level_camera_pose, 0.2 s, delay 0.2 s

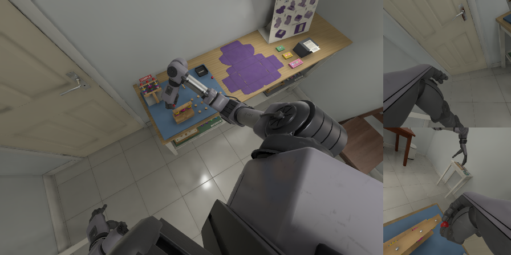R -103 710 372, 0 100 1, -54 1 -84, 11, tips 15 33 124, 21 58 125, 5 59 125, -12 43 56, -28 40 51. L -347 695 -182, 0 100 0, 86 0 -51, 96, tips 15 12 123, 26 -105 124, 5 -106 125, -16 -106 122, -40 -102 103. Base. Camera 1710, 0 95 32, 100 0 0
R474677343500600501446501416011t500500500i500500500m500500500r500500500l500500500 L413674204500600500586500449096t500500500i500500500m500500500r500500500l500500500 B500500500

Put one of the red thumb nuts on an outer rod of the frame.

R474677340500600500449500414000t501510497i500495498m500494497r500499500l500499500
